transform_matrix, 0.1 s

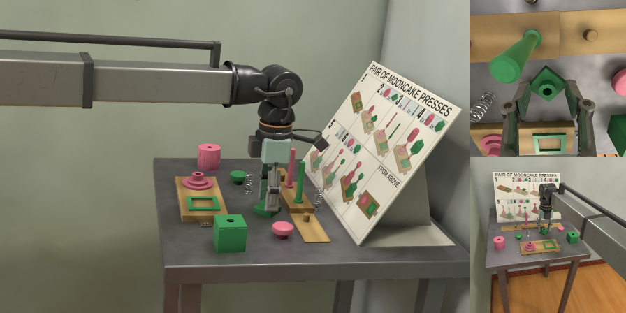R 942 154 29, 0 0 -100, -1 -100 0, 48. Camera 664 -943 512, 17 93 -33, 98 -16 7
matrix: 1.000 -0.008 -0.001 0.942 -0.008 -1.000 0.001 0.154 -0.001 -0.001 -1.000 0.029; gripper: 0.048

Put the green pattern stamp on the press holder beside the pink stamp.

matrix: 1.000 -0.007 -0.002 0.942 -0.007 -1.000 0.001 0.154 -0.002 -0.001 -1.000 0.029; gripper: 0.008
